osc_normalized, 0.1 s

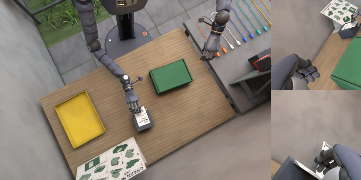R 739 -53 75, 86 13 -50, 49 8 87, 31, tips 15 23 124, 21 70 125, 4 70 125, -12 70 122, -27 72 109. L 500 393 203, 31 -15 -94, -84 41 -34, 33, tips 15 -23 124, 21 -71 125, 4 -71 126, -12 -72 121, -27 -73 109. Base. Camera 775 -76 1174, -15 3 -99, 20 98 0

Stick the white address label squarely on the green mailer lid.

[0.000, 0.000, 0.000, 0.000, 0.000, 0.000, 0.50, 0.000, 0.016, 0.000, 0.000, -0.016, 0.000, 0.000, -0.013, 0.000, 0.000, -0.016, 0.000, 0.000, -0.015, 0.000, 0.000, 0.000, 0.000, 0.000, 0.000, 0.000, 0.30, 0.000, 0.000, 0.000, 0.000, 0.000, 0.000, 0.000, 0.000, 0.000, 0.000, 0.000, 0.000, 0.000, 0.000, 0.000, 0.000, 0.000, 0.000]
